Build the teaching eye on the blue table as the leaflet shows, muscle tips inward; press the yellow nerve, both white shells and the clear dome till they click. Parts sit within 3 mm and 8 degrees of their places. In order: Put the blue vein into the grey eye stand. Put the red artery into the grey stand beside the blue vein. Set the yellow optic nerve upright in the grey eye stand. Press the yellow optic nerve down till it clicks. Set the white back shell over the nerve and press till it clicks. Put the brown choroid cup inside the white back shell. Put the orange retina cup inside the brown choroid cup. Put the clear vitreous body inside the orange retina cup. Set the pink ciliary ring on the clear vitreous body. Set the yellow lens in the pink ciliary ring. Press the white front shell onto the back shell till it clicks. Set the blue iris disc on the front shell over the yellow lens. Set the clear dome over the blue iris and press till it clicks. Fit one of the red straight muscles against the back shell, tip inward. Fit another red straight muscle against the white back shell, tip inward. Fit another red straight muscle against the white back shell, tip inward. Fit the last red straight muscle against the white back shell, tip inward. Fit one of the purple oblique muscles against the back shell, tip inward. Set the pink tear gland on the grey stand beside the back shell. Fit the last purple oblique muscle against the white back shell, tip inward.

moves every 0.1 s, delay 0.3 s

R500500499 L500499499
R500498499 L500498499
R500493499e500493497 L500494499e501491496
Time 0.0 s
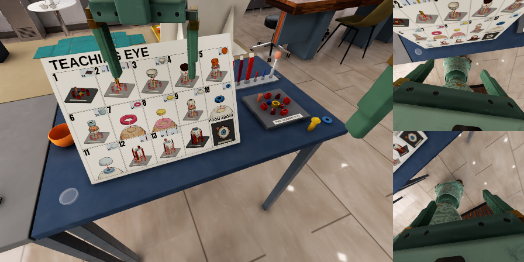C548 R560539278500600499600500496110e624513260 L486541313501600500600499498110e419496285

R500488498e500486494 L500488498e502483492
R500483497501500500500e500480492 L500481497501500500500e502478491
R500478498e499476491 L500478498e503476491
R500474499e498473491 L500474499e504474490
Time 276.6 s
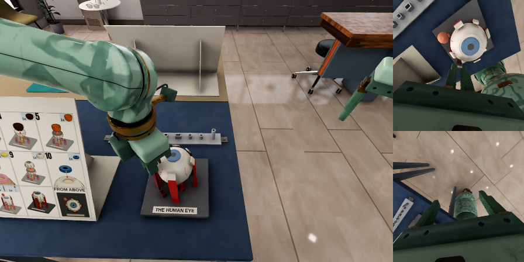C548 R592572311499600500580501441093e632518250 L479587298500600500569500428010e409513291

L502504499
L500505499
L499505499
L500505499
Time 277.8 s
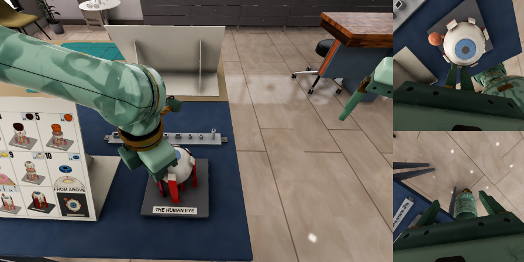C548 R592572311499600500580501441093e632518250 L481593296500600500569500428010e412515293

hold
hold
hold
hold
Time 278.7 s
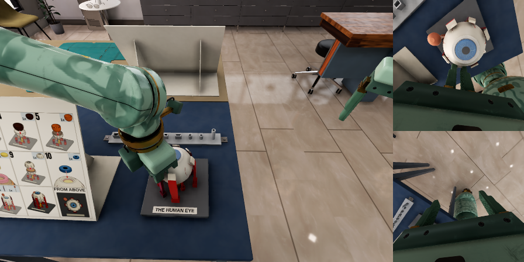C548 R592572311499600500580501441093e632518250 L481593296500600500569500428011e412516294

L500494500
L500486499
L494478501
L484473504
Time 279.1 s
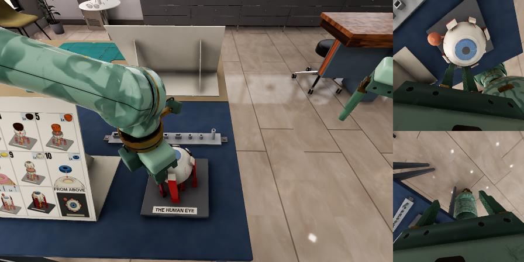C548 R592572311499600500580501441093e632518250 L481593296500600500569500428020e412516294

L474471507
L465471509
L460473511
L458474511499500501500
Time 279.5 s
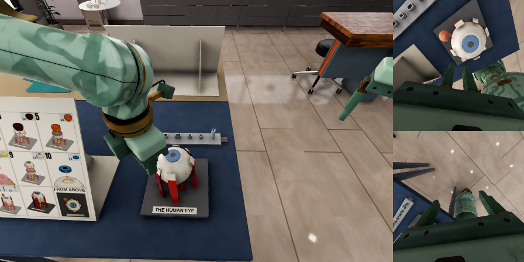C548 R592572311499600500580501441093e632518250 L476583298500600501569500428020e408511290

L459477511
L460480511
L467486509
L476492506
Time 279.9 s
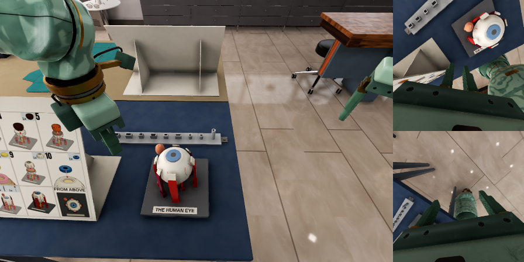C548 R592572311499600500580501441093e632518250 L460572302501600500569500427020e393509279

L486497504
L493499502
L496500501
hold
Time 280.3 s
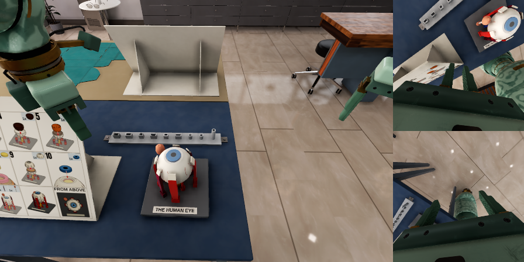C548 R592572311499600500580501441093e632518250 L447567306500600500569500427020e384511270

hold
hold
hold
hold
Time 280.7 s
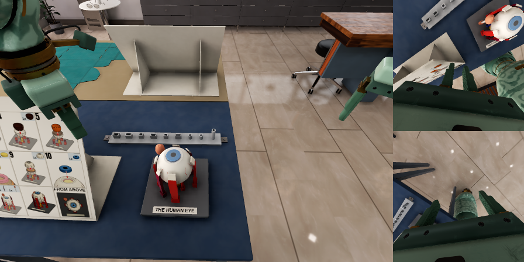C548 R592572311499600500580501441093e632518250 L446567306500600500569500427020e383511269

hold
hold
hold
hold
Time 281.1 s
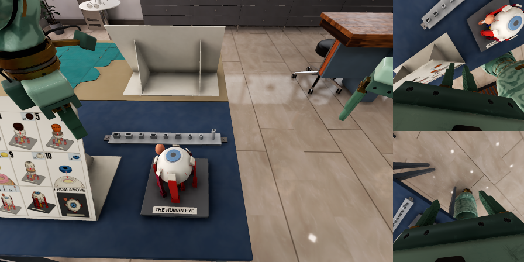C548 R592572311499600500580501441093e632518250 L446567306500600500569500428020e383511269

hold
hold
hold
hold
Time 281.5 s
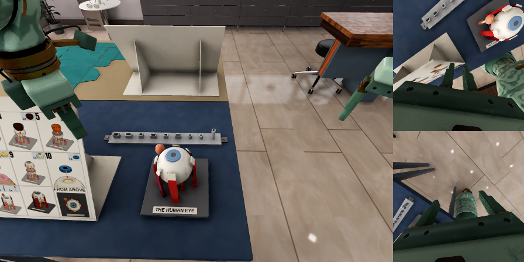C548 R592572311499600500580501441093e632518250 L446567306500600500569500428020e383511269

done
